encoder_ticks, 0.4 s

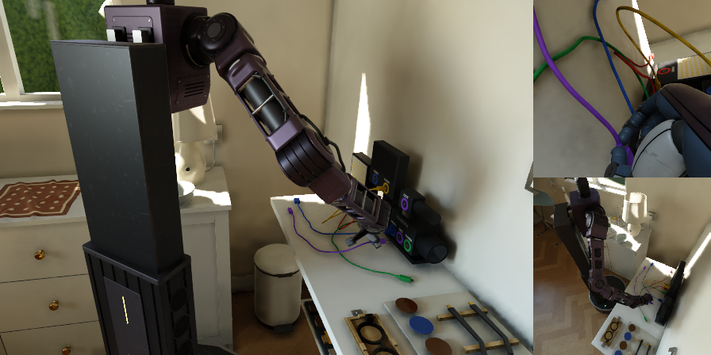R joints -32 48 7 71 -50 27 48, 285 -487 40, 35 -33 -87, 75 66 5, 0, tips 14 31 91, 15 46 92, 5 37 56, -9 35 50, -18 34 45. Torso joints 895. Base. Camera -599 -649 592, 80 46 -39, 50 -87 1
1686,2594,2131,2851,1481,2351,2593,0,14,31,91,15,46,92,5,37,56,-9,35,50,-18,34,45,895,0,0,2048

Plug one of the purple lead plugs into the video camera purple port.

1788,2609,2079,2765,1474,2382,2599,0,15,34,89,16,43,91,5,37,56,-9,35,50,-18,34,45,895,0,0,2048
